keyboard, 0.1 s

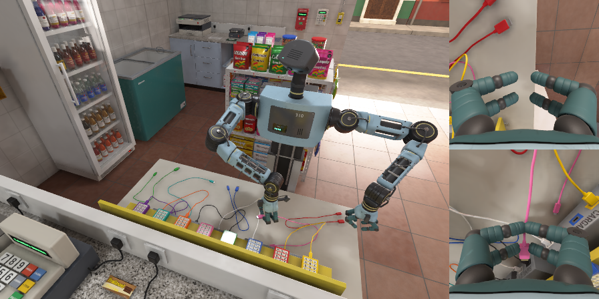R 194 916 683, -3 100 -3, 21 -3 -98, 0, tips 19 -4 107, 19 7 107, -19 13 107, -19 -13 107. L 596 918 638, -1 100 0, 92 0 -40, 16, tips 19 16 109, 19 -16 109, -19 -16 109, -19 16 109. Base. Camera 1013, 0 61 80, 100 0 0

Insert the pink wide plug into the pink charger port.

R> a14 r19 w9 q1 j1
